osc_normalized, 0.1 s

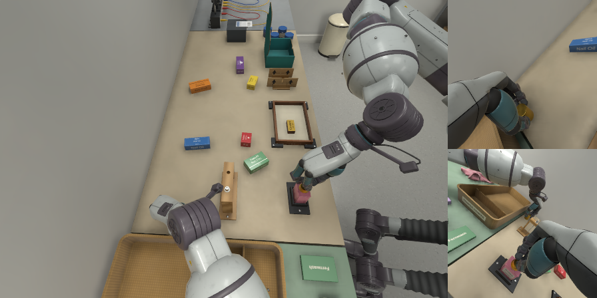R 533 33 129, 2 1 -100, 88 48 3, 1, tips 22 45 153, 34 63 154, 9 70 154. L 877 231 40, 0 0 -100, -99 12 0, 26, tips 22 -33 153, 34 -79 154, 9 -78 154. Base. Camera 655 352 696, 21 -52 -83, -94 -33 -4

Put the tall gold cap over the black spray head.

[0.000, 0.000, 0.000, 0.000, 0.000, 0.000, 1.00, 0.000, 0.000, 0.000, 0.000, 0.000, 0.000, 0.000, 0.000, 0.000, -0.007, -0.008, 0.054, 0.000, 0.000, 0.000, 0.82, 0.000, 0.000, 0.000, 0.000, 0.000, 0.000, 0.000, 0.000, 0.000, 0.000, 0.000, 0.000]
